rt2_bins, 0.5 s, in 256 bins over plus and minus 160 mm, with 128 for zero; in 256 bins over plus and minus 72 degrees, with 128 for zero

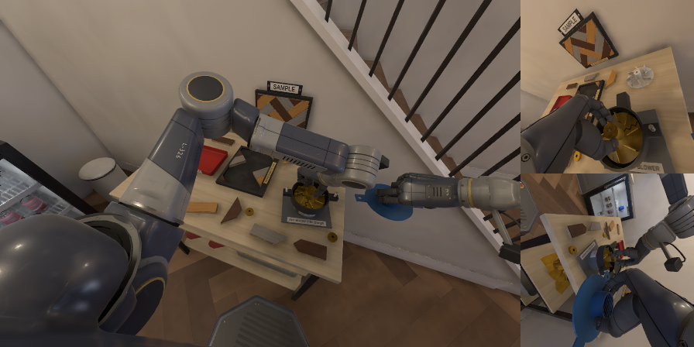R 496 -224 157, 56 13 -82, -22 98 0, 45, tips 16 15 125, 23 75 125, 6 75 125, -10 43 56, -22 42 51. L 485 -12 119, 0 0 -100, -81 -59 0, 29, tips 15 -24 124, 24 -67 125, 6 -68 125, -10 -42 56, -22 -42 51. Base. Head 20 47. Camera 108 25 556, 64 24 -73, 34 -94 0

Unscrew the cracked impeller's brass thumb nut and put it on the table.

0 128 128 128 128 128 128 175 128 128 128 128 128 128 128 128 128 128 128 128 128 128 128 128 128 128 128 128 28 174 128 128 128 128 127 129 128 127 128 128 129 131 128 129 132 128 128 128 128 128
